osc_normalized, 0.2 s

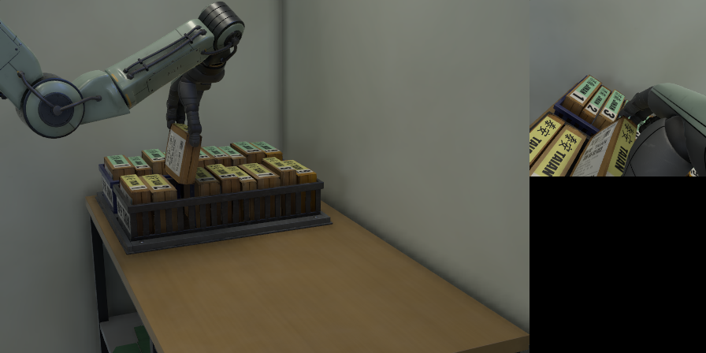R 618 132 206, -10 5 -99, 12 99 4, 115, tips 19 -18 144, 28 131 145, 6 130 147, -16 126 145. Base. Camera 68 -1221 521, 46 84 -27, 88 -48 -1

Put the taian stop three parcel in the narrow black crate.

[0.031, -0.005, -0.016, 0.000, 0.000, 0.000, -1.00, 0.000, 0.000, 0.000, 0.000, 0.000, 0.000, 0.000, -0.007, 0.001, 0.000, 0.000, 0.000, 0.000, 0.000, 0.000]
